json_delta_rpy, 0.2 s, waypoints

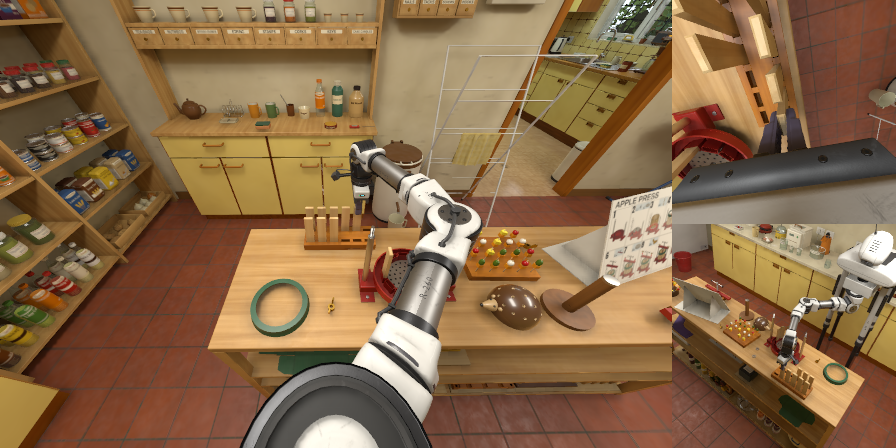R 877 -81 134, 0 0 -100, 100 2 0, 9. Base. Head 0 44. Camera 252 0 665, 72 0 -69, 0 -100 0

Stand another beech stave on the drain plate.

{"arm": {"position": {"x": 0.0, "y": 0.0, "z": 4.5}, "grip": 0.00}, "base": {"forward": 0.0, "left": -0.1, "turn_left": 0.0}}
